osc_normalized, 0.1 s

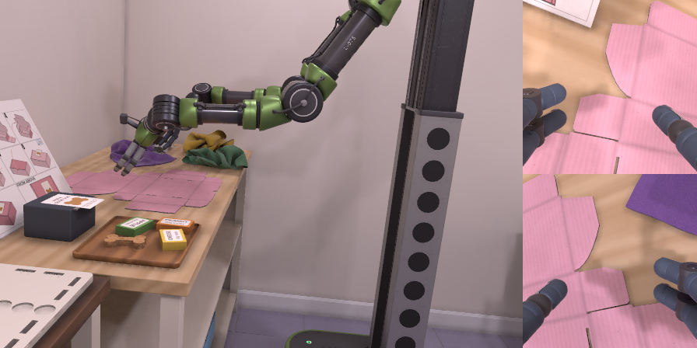R 752 -180 110, 54 14 -83, -15 -96 -26, 70, tips 0 -44 145, 12 43 147, -12 43 147. L 754 175 110, 58 -14 -80, 13 -96 26, 69, tips 0 44 145, 12 -43 147, -12 -43 147. Base. Camera 310 1495 414, 4 -97 -22, -99 -6 8

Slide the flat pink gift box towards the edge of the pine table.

[0.005, 0.015, -0.051, -0.009, 0.015, 0.000, 0.03, 0.000, 0.027, 0.000, 0.000, -0.012, 0.000, 0.000, -0.012, 0.000, 0.009, 0.011, -0.053, 0.000, 0.025, -0.001, 0.03, 0.000, -0.027, 0.000, 0.000, 0.018, 0.000, 0.000, 0.018, 0.000, 0.000, 0.000, 0.000]
